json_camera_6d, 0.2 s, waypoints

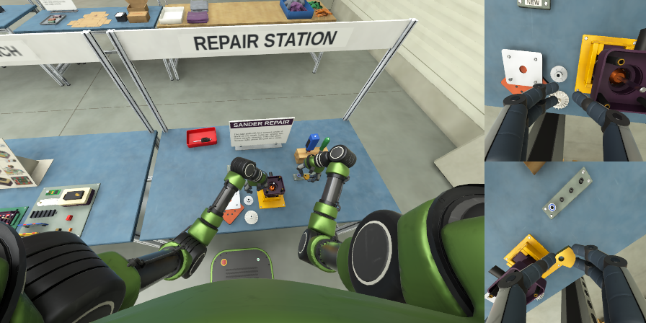R 322 74 861, 2 54 84, 86 41 -29, 21, tips 0 -21 145, 12 18 146, -12 17 146. L 62 138 854, -5 53 85, 99 -5 9, 20, tips 0 19 145, 12 -18 147, -12 -18 147. Base. Head -4 58. Camera 944, 0 -53 -85
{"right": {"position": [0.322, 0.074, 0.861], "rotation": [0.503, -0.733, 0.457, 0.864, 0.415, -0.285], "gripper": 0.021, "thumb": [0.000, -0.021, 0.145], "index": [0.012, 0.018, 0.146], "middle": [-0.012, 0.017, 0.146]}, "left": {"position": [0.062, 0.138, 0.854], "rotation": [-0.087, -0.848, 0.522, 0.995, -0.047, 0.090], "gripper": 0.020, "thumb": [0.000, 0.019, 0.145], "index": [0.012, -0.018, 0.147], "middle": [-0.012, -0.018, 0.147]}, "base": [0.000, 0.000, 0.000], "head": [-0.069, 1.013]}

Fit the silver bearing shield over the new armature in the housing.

{"right": {"position": [0.323, 0.074, 0.861], "rotation": [0.503, -0.733, 0.457, 0.864, 0.415, -0.286], "gripper": 0.007, "thumb": [0.000, -0.005, 0.139], "index": [0.012, 0.001, 0.140], "middle": [-0.012, 0.005, 0.141]}, "left": {"position": [0.042, 0.170, 0.896], "rotation": [-0.085, -0.848, 0.524, 0.995, -0.048, 0.084], "gripper": 0.020, "thumb": [0.000, 0.019, 0.145], "index": [0.012, -0.018, 0.147], "middle": [-0.012, -0.018, 0.147]}, "base": [0.000, 0.000, 0.000], "head": [-0.070, 1.013]}
